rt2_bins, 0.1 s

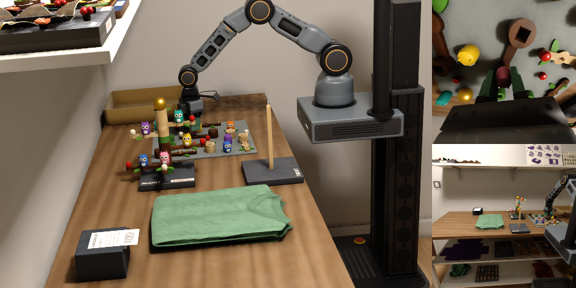R 574 -16 873, 0 1 -100, -45 90 1, 26. Base. Camera 525 2159 1594, -1 -94 -34, -100 4 -8

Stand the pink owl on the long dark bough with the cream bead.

0 128 128 125 128 128 128 207 128 128 128
